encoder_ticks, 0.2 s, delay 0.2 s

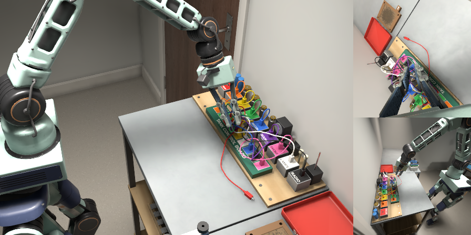R joints -14 31 -13 100 -27 40 -38, 596 -74 164, 23 -39 -89, -83 41 -39, 17. Torso joints 399. Base. Camera 159 -909 1009, 22 71 -67, 95 -30 0
1890,2405,1898,3182,1746,2502,1611,17,399,0,0,2048

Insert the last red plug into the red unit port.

1865,2428,1852,3222,1612,2491,1554,17,399,0,0,2048
